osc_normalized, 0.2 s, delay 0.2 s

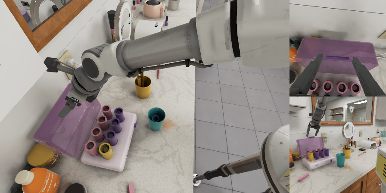R 578 546 1093, 45 44 -78, 71 -71 0, 71. Camera 223 501 1484, 51 -34 -79, -54 -84 1

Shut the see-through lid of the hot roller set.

[0.004, 0.003, -0.001, 0.000, 0.000, 0.000, -0.77]
